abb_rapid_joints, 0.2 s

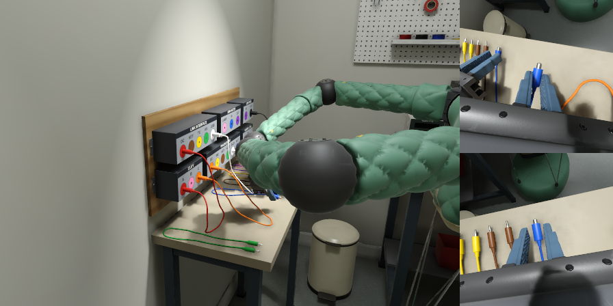R joints 92 30 -108 98 -59 88 -118, 652 -50 807, -59 -1 -81, -2 100 0, 24. L joints 93 48 -105 112 -63 60 -131, 659 95 845, -27 -48 -83, -1 87 -50, 14. Torso joints 581. Base. Camera 424 1116 1321, 34 -89 -30, -93 -36 1
T_ROB_R: MoveAbsJ [91.6,29.7,-108.0,98.5,-58.6,88.3,-117.7], vmax, fine, tool0;
T_ROB_R: g_MoveTo 23.8;
T_ROB_L: MoveAbsJ [92.7,47.6,-105.1,111.9,-62.5,59.9,-131.2], vmax, fine, tool0;
T_ROB_L: g_MoveTo 13.8;
Set_torso [580.7];
Set_base [0.0,0.0,0.0];

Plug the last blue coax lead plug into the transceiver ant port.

T_ROB_R: MoveAbsJ [90.9,29.5,-108.2,98.1,-59.2,88.0,-118.0], vmax, fine, tool0;
T_ROB_L: g_MoveTo 0.0;
Set_base [-0.1,-0.1,0.0];
